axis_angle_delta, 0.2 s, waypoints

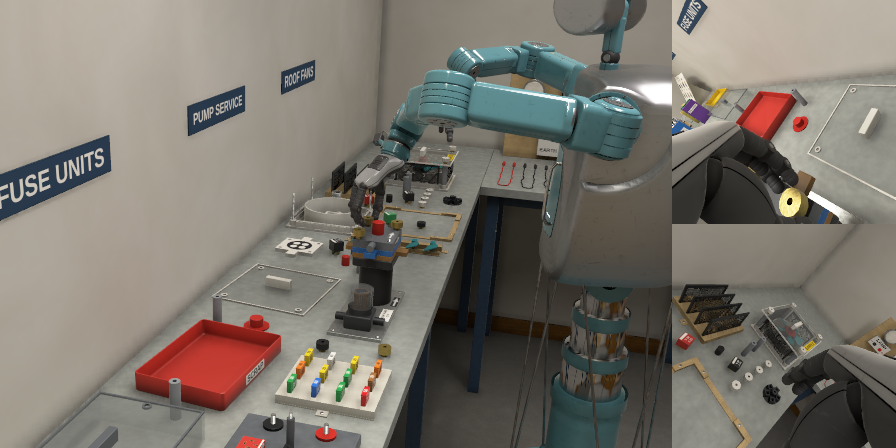R 427 -361 270, 0 0 -100, 26 -97 0, 96, tips 15 -12 123, 24 105 124, 6 106 125. L 516 162 178, 0 0 -100, -45 -89 0, 32, tips 15 -24 124, 24 -69 125, 6 -73 125. Base. Camera 167 1733 699, 25 -92 -32, -96 -27 4

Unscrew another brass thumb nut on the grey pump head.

right position: 0.0 0.0 -0.1; rotation: -0.22 0.01 0.97 0.7; index: -0.1 0.0 0.0; middle: 0.0 0.0 0.0
left position: -0.2 -0.1 0.2; rotation: 0.00 0.01 -1.00 52.9; gripper: 3.1; thumb: 0.0 0.0 0.0; index: 0.0 0.0 0.0; middle: 0.1 0.4 0.0
base: 0.0 0.0 0.0
